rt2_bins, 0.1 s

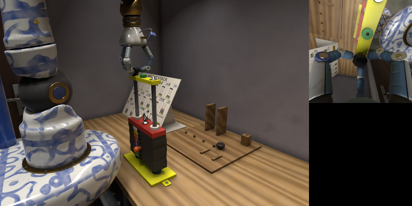R 343 106 342, 0 0 -100, -96 28 0, 37, tips 0 -27 133, 23 13 132, -23 14 132. Base. Camera 31 -518 431, 51 81 -28, 84 -54 -3

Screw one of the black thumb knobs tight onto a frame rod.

0 128 128 128 128 128 128 189 128 128 128 128 128 128 128 128 128 128 128 128
